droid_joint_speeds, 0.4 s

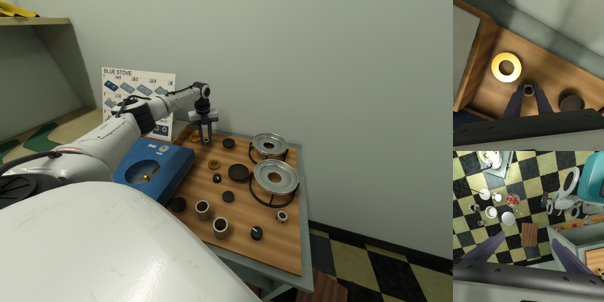R joints 114 103 -83 140 -69 113 -139, 220 -381 211, 0 0 -100, 0 100 0, 128. L joints 75 51 -74 44 80 -87 -132, 546 538 37, 0 0 -100, 84 -54 0, 30. Torso joints 359. Base. Head 40 41. Camera 134 54 516, 57 48 -66, 64 -76 0

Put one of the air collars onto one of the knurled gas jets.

[0.00, 0.00, 0.00, 0.00, 0.00, 0.00, 0.00, 0.00, 0.05, 0.02, 0.01, 0.03, -0.01, -0.06, 0.02, 1.00, 0.000, 0.000, 0.000, 0.000, 0.00, 0.00]
